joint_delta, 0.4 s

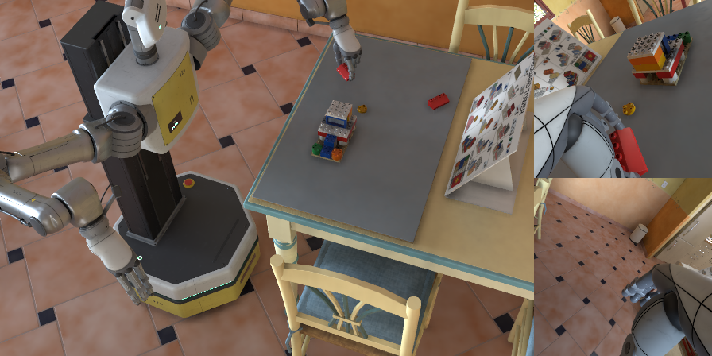R joints 82 134 -70 101 -76 70 -165, 371 -620 285, 0 0 -100, 90 -43 0, 104, tips 9 -10 133, 25 112 135, 7 113 135, -11 113 131. L joints 93 107 -100 130 98 -37 1, 513 403 84, 0 0 -100, -80 60 0, 38, tips 13 -14 134, 17 -87 136, 7 -48 68, -11 -47 60. Torso joints 555. Base. Camera 1070 -1174 1608, -31 55 -78, 91 41 -7

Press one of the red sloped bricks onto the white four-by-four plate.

L512415544563247418938485t503466493i503534491m500500500r500501500 B500500500
